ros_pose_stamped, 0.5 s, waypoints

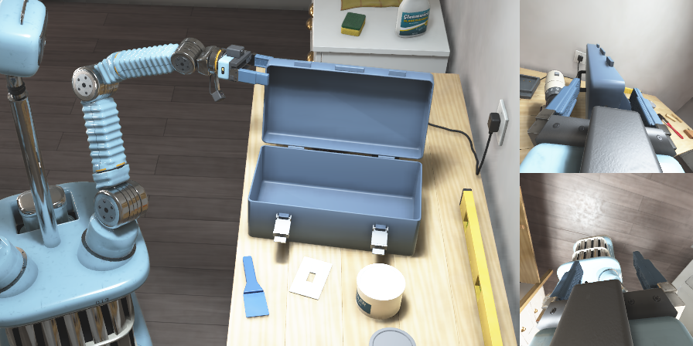R 424 -203 70, 0 0 -100, 0 -100 0, 94. L 210 588 293, 67 74 4, 72 -66 22, 94. Camera 1745 -34 1440, -70 27 -67, 36 93 1
right_pose: {position: {x: 0.4242, y: -0.2026, z: 0.0699}, orientation: {x: 1.000, y: 0.000, z: -0.001, w: 0.000}}
right_gripper: {position: 0.0940}
left_pose: {position: {x: 0.2103, y: 0.5883, z: 0.2933}, orientation: {x: -0.597, y: -0.350, z: -0.689, w: 0.218}}
left_gripper: {position: 0.0937}

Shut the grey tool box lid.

right_pose: {position: {x: 0.4240, y: -0.2028, z: 0.0700}, orientation: {x: 1.000, y: 0.000, z: -0.001, w: 0.000}}
left_pose: {position: {x: 0.2629, y: 0.5695, z: 0.3070}, orientation: {x: -0.682, y: -0.228, z: -0.635, w: 0.282}}
